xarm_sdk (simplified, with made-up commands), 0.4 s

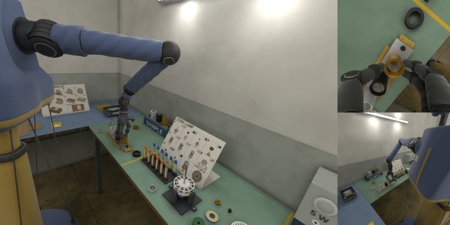R 304 -549 91, 0 -1 -100, -91 42 0, 43, tips 0 -34 176, 15 33 178, -15 31 178. Base. Camera -833 -720 730, 93 -12 -36, -9 -99 10
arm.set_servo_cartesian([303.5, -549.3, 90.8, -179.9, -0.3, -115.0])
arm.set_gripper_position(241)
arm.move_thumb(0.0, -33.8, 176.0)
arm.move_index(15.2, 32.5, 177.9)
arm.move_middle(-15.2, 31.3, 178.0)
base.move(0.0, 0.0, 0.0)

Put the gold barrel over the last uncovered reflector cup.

arm.set_servo_cartesian([303.2, -549.4, 83.2, -179.8, -0.3, -114.9])
arm.set_gripper_position(160)
arm.move_thumb(0.0, -15.0, 170.2)
arm.move_index(15.2, 15.8, 173.8)
arm.move_middle(-15.2, 15.6, 174.0)
